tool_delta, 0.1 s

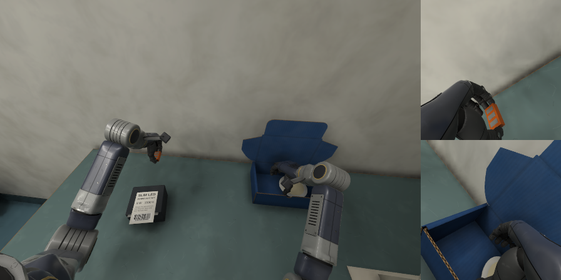R 274 582 408, -2 100 8, -26 -8 96, 73, tips 15 3 124, 21 91 125, 4 91 125, -12 91 122, -27 92 108. L -213 498 474, 0 100 0, -4 0 -100, 40, tips 16 -21 124, 21 -76 125, 4 -76 126, -13 -70 122, -28 -88 110. Base. Camera 645, 0 66 75, 100 0 0

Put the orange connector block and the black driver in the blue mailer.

R490492495498502475505t500495500i500505500m500505500r500505500l500505498 L500499501500500500485t500485497i500507499m500509498r500500500l500499500 B500500500
